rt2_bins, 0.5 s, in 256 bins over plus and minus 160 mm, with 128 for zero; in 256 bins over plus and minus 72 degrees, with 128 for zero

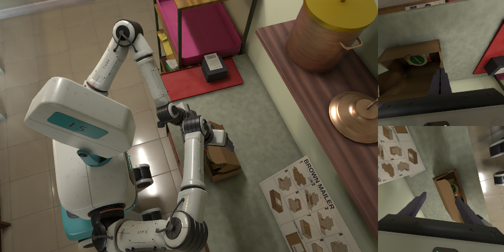R 475 -44 235, 40 1 -92, -81 48 -35, 94. L 476 103 133, 61 2 -80, -2 100 1, 1. Base. Camera 229 -395 1215, 15 43 -89, 96 -29 2

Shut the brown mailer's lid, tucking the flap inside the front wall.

0 128 128 127 128 128 128 67 128 128 128 128 128 128 222 128 128 128
